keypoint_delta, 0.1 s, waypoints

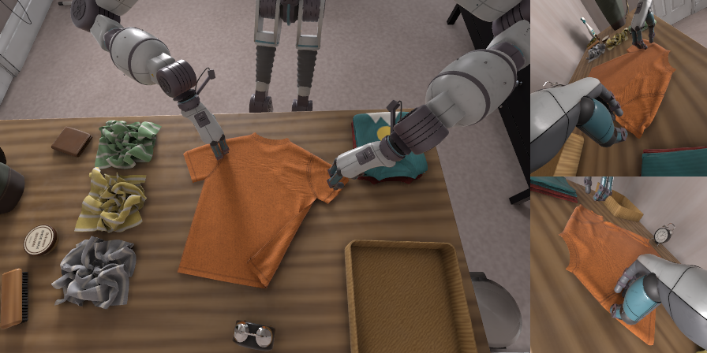R -206 839 493, 0 100 0, 50 0 -87, 26, tips 22 35 153, 30 83 154, 6 81 154. L 190 781 343, 1 100 1, 96 -1 28, 28, tips 22 -35 153, 30 -83 154, 6 -82 154. Base. Camera 1641, -5 91 41, 100 6 0

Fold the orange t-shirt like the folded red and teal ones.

R500501500502499496498499504t500501500i500500500m500501500 L501504508495500494501500508t500501500i500501500m500499500 B500500500
